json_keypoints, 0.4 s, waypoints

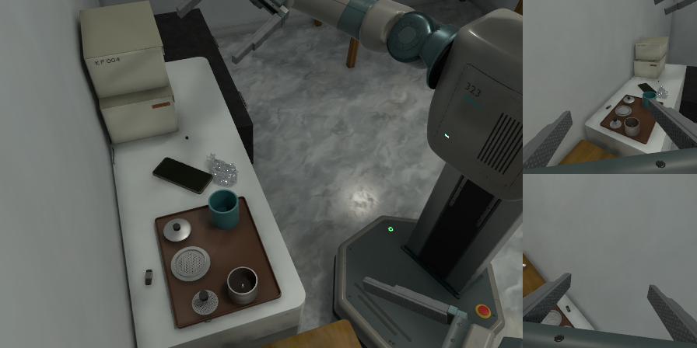R 507 -397 489, 94 14 -32, 25 -91 33, 128. L 623 118 330, 28 -91 -31, -96 -30 1, 128. Camera 862 230 913, -40 -52 -75, -80 60 1
{"right": {"points": [394.7, -413.8, 526.9, 489.1, -329.9, 464.3, 525.4, -464.8, 513.2]}, "left": {"points": [589.6, 227.5, 367.2, 552.2, 96.5, 331.1, 693.6, 140.2, 329.4]}}

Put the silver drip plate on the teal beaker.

{"right": {"points": [454.2, -384.0, 430.9, 538.0, -298.9, 358.1, 580.3, -431.8, 393.8]}, "left": {"points": [589.8, 227.5, 366.9, 552.4, 96.4, 330.9, 693.8, 140.1, 329.3]}}
